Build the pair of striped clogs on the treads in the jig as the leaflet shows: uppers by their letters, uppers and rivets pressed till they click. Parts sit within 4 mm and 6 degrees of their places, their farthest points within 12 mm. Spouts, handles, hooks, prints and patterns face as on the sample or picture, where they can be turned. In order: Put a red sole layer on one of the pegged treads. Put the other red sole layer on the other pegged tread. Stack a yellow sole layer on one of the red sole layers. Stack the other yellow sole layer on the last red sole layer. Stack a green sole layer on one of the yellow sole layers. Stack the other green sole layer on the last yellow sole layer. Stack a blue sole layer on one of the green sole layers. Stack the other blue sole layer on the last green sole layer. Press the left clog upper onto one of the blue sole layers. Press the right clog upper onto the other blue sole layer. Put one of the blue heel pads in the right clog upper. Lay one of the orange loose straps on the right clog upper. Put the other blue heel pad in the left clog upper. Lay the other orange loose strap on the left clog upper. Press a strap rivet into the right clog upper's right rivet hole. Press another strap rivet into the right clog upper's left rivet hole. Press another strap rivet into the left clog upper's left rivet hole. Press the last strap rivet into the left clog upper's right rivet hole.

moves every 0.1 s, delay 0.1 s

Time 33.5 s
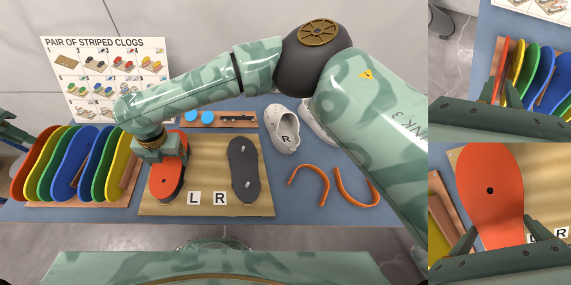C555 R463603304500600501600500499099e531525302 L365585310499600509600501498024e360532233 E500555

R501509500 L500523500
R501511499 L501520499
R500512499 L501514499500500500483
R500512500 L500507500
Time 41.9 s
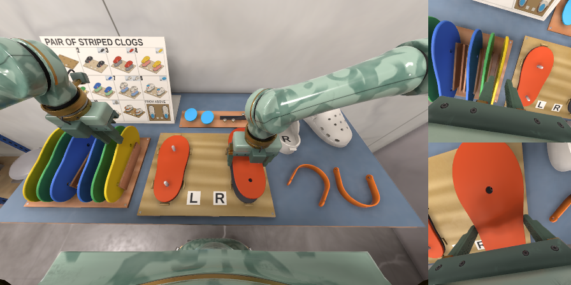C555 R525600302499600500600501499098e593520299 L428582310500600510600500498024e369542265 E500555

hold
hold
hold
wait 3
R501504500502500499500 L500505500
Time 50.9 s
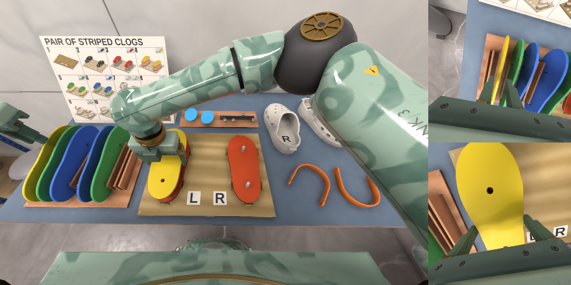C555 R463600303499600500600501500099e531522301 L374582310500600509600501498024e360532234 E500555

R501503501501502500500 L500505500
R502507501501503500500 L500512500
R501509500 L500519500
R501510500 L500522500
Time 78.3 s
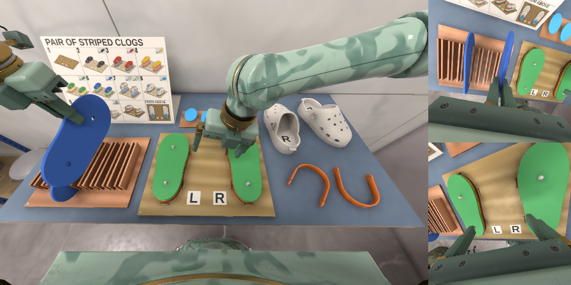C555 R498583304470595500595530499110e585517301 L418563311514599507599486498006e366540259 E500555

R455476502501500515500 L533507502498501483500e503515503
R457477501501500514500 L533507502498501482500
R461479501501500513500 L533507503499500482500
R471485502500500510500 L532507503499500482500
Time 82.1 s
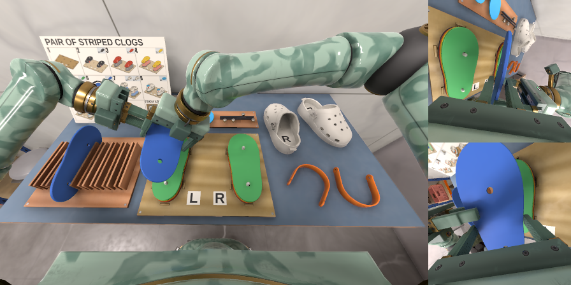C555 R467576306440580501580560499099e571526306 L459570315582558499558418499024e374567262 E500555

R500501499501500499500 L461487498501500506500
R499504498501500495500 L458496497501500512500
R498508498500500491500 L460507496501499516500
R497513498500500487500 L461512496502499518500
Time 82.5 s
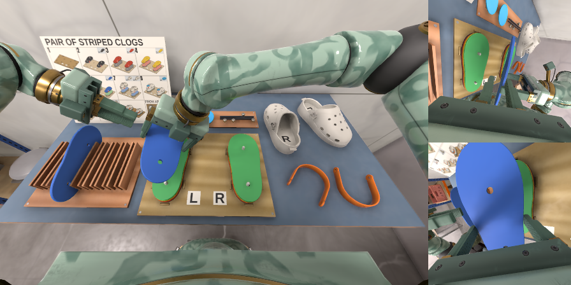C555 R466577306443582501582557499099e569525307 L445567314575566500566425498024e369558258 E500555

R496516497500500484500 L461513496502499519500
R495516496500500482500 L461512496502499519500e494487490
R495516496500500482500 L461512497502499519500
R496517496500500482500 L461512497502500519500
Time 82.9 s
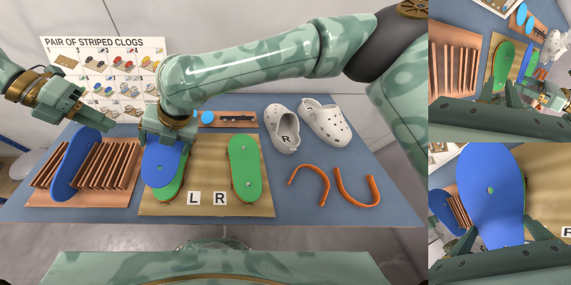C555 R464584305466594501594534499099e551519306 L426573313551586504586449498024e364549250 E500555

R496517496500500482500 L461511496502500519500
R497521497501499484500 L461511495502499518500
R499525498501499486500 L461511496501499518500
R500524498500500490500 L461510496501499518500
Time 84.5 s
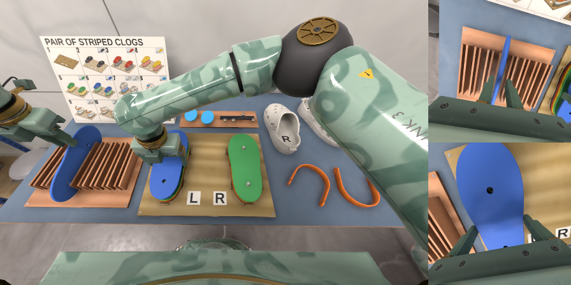C555 R463603304500600500600500498099e531524302 L392589310499600510600501498024e361539240 E500555

R500507500 L500514500
R500504500 L501506500
L501501499
hold
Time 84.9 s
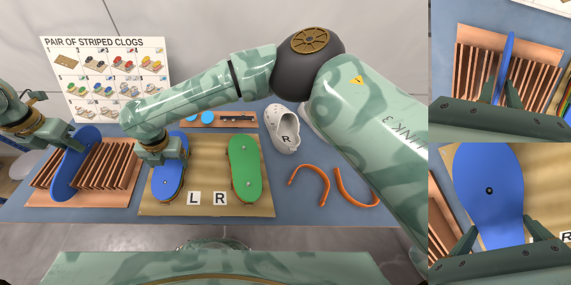C555 R463606304500600500600500498097e530526302 L392594310499600510600501498024e361539239 E500555

R500500499500500500513 L500500499500500500483
hold
hold
hold
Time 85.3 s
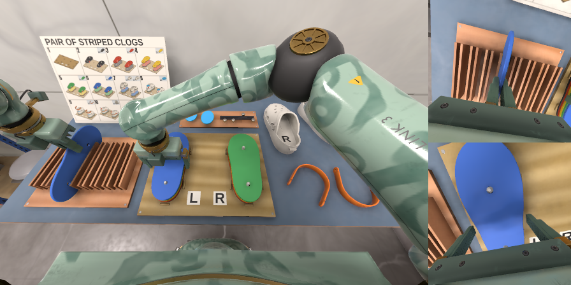C555 R463606304500600500600500498110e530526302 L392594310499600510600501498006e361539239 E500555

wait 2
R501498500
R501492500
R500485500500500501500 L500498500
R501475500500500504500 L500491500
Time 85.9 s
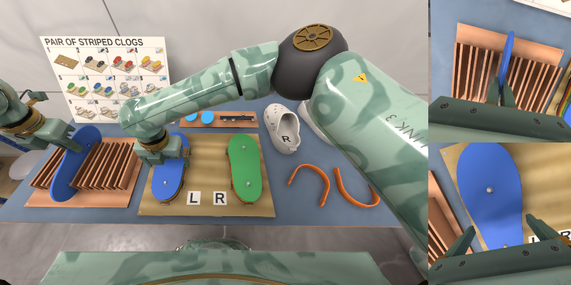C555 R463603304499600500600501498110e531524302 L391594310499600510600501498006e361539239 E500555

R503467500500500507500 L501482500
R505466500500500511500 L501468499
R506471501500499515500 L500456499
R507473501500499516500 L500449500
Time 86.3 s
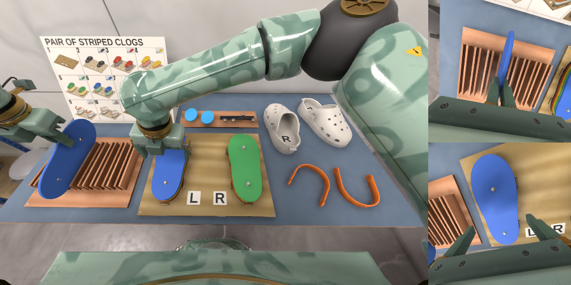C555 R465589304482598501598518499110e544517304 L392581310499599510600501498006e361538240 E500555

R507473501500500516500 L504450501500500499500
R506473501500500516500 L516459501499500494500
R506473501500499516500 L529472502498501489500
R507473501500499516500 L539488503498501485500
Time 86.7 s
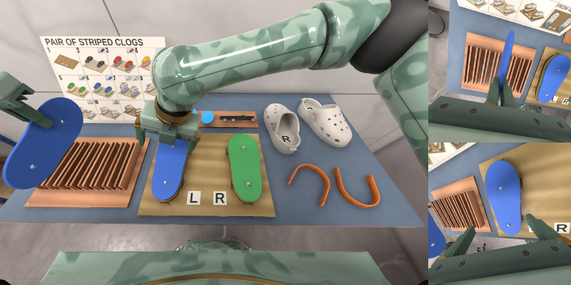C555 R468577305459591501591541500110e561517306 L398564310508599509600492498006e363540249 E500555

R507474501500500515500 L544501503498501483500
R505480500500500512500 L545507502498501482500e505517511
R503486500500499508500 L545508502498501482500e506519511
R501493500 L544507503498501482500e507521511
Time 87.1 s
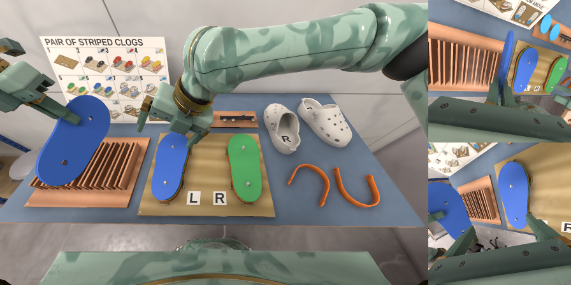C555 R470568305443582501582557501110e573520305 L418566312534594506594466497006e365547254 E500555

L544506503498500482500e509524511
L544506502498500482500
L545506502499501482500
L544506503499501482500
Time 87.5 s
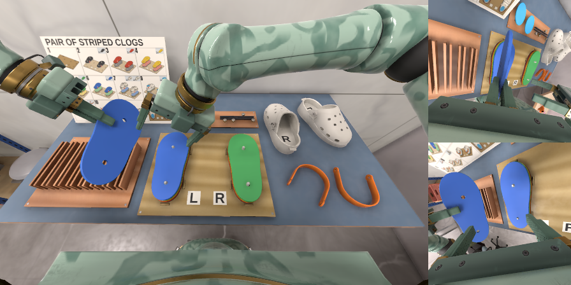C555 R470568305442582501582558501110e573520305 L435568313555584503584445498006e368555258 E500555

L543506503498501482500e518534510
L542506503498501483500
L541505502499500484500
L531503501499500487500
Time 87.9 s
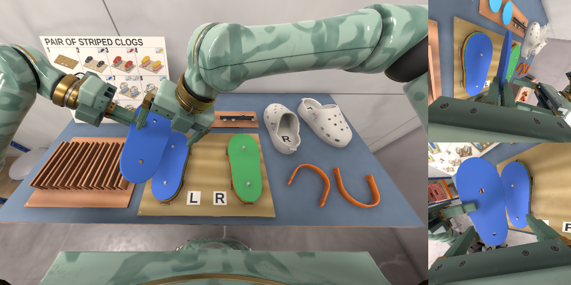C555 R470568305442582501582558501110e573520305 L456571314577564500564423499006e378572263 E500555

L520502501500500491500
L510501501500500496500
hold
L500499499
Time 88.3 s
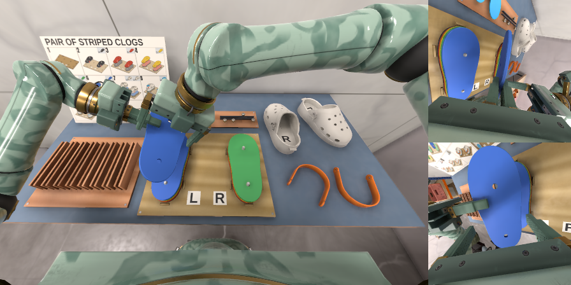C555 R470568305442582501582558501110e573520305 L462572315582558499558418499006e381576264 E500555

hold
hold
hold
R498504501499501501500
R496509502499501502500
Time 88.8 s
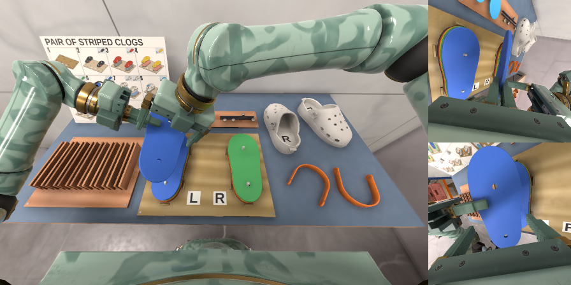C555 R470568305442582501582558500110e573520305 L462572315582558499558418499006e381576264 E500555

R494514502499501503500
R493515502499501503500
R494512501
R495507500
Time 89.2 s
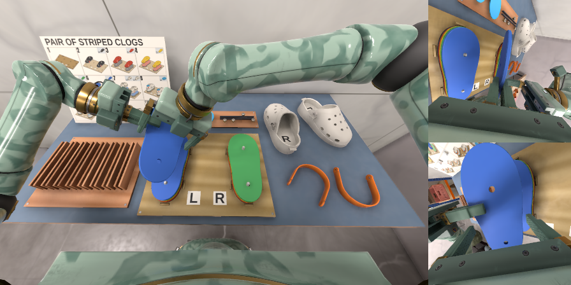C555 R467573306439580500580561498110e572525306 L461572315582558499558418499006e381576264 E500555

R497503499
hold
hold
R501499500500500500487
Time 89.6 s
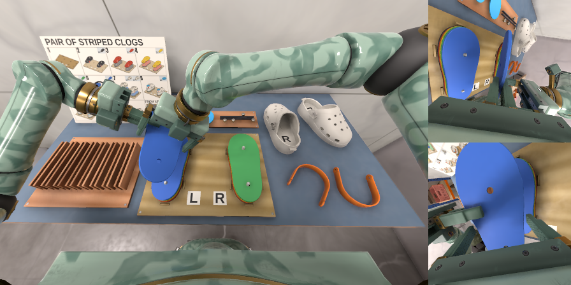C555 R466575306439579500579561498110e571526306 L461572315582558499558418499006e381576264 E500555

hold
hold
hold
hold
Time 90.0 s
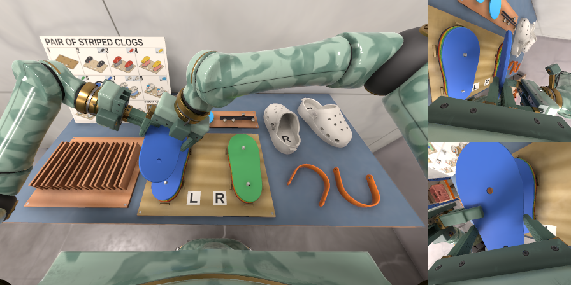C555 R466575306439579500579561498099e571526306 L461572315582558499558418499006e381576264 E500555

hold
L500500499500500500518
hold
hold
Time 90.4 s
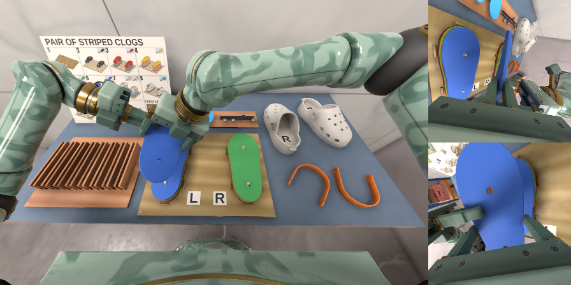C555 R466575306439579500579561498099e571526306 L461572315582558499558418499024e381576264 E500555

L500499500
L499498500
L494495500e499499499
L486490500
L475486499501502502500
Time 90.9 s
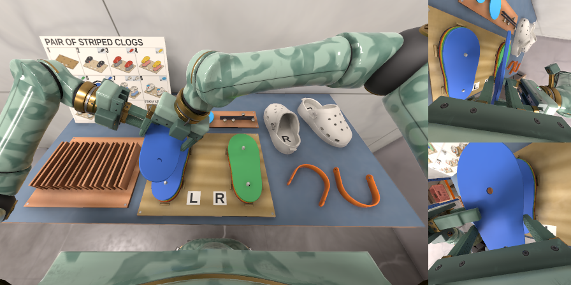C555 R466575306439579500579561498097e571526306 L459571315582558499558418499024e380575263 E500555

R501500499 L467486500502504505500
R508502499500500498500 L469495500504507508500
R518505498500500495500 L475504500505510511500
R532509497500500491500 L479508501505510513500
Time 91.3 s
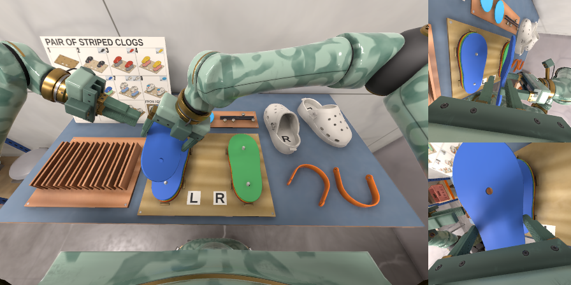C555 R469576306441581500581559498097e574526306 L447567315576565496565424491024e375566263 E500555

R545512496500500487500 L480509501505510514500e499489508
R552514495500499485500 L480510501506511514500
R555515495500499484500 L479510501506511514500
R555515496500499484500 L479509501505510514500
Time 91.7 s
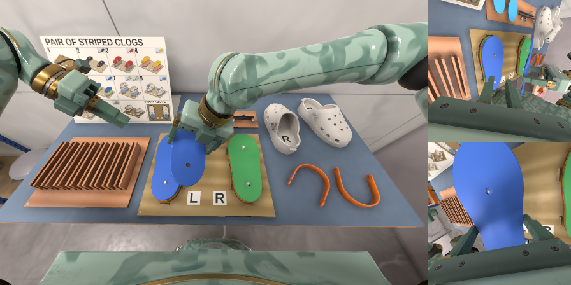C555 R486581305455589500589545498097e581522303 L438571316562578491575438475024e374562265 E500555

R556514496500500483500 L479508501506510514500
R556514495500500483500 L479508502506511513500
R554515495500499484500 L479508502505511513500
R545520496500499485500e512501494 L479508502505510514500e496488500
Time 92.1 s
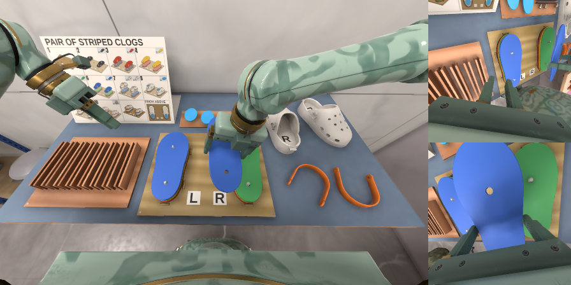C555 R510587303477597500597523499097e592517298 L429575316543590490580457458024e373557266 E500555

R534525497500500486500 L479508502506510514500e495487498
R519523498500500490500 L478508502506510513500e495490496
R507518499500500493500 L478508502506510513500e496489497
R501510500 L478507503506511513500e496491496
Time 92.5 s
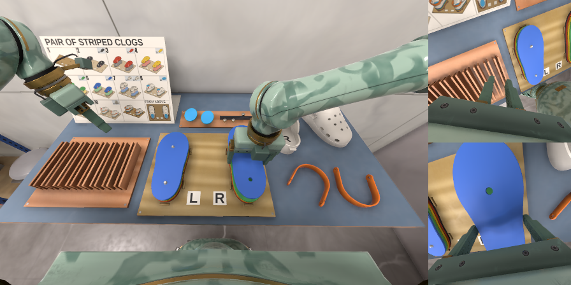C555 R525598302497600500600503499097e593519298 L418579318520598493578480441024e371551265 E500555

L478507503505510513500
R500500499 L482506502504508511500
L488504501503506508500
L494502500502503504500
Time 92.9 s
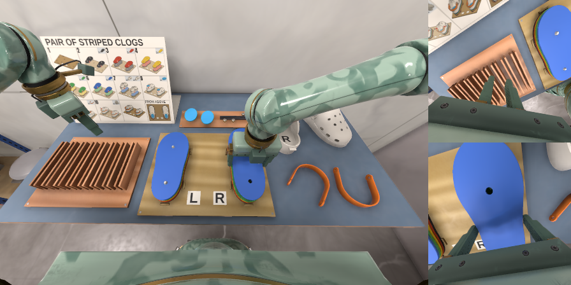C555 R525600302499600500600501499097e593520299 L410582319502600498571498429024e370551264 E500555

L498500500
hold
hold
R500503501501500500500
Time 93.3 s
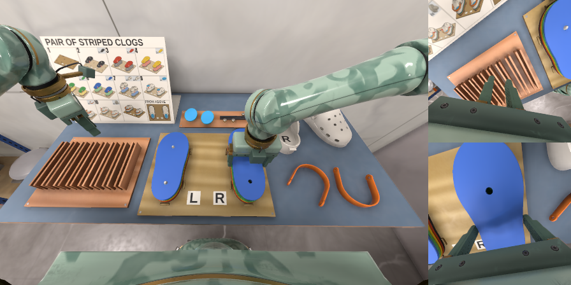C555 R525600302499600500600501499097e593520299 L409583319500600500570500428024e370551264 E500555

R501507503502500500500
R501509502502500500500
R500509501
R500508499
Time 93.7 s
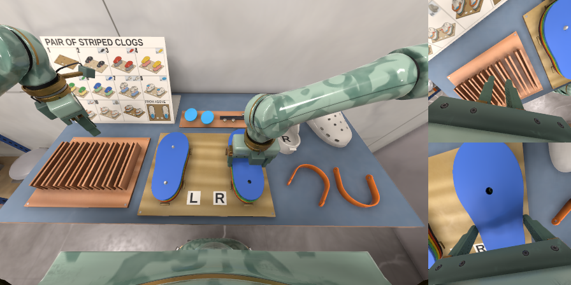C555 R525604303499600502600501499097e592522299 L409583319500600500570500428024e370551264 E500555

R500507499500501500513
R500504500
hold
R500500499
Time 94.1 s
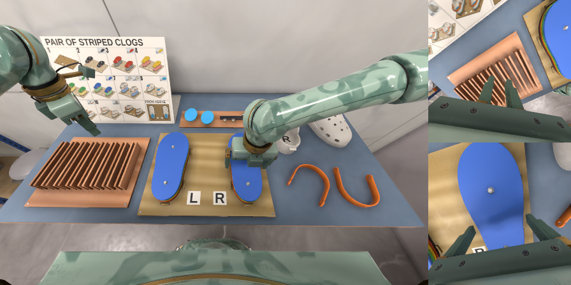C555 R525606303499600502600501498110e592524300 L409583319500600500570500428024e370551264 E500555

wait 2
R500498499
R500491499
R502483501500499500500
R507472504500493500500
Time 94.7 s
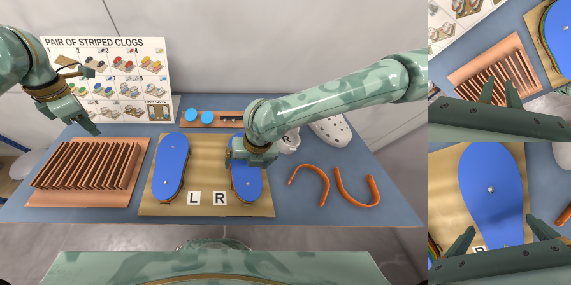C555 R525604302499600502600501498110e592522299 L409583319500600500570500428024e370551264 E500555

R514466508500485500500
R525475516500473500500
R534488522500461499500
R537494524500456499500
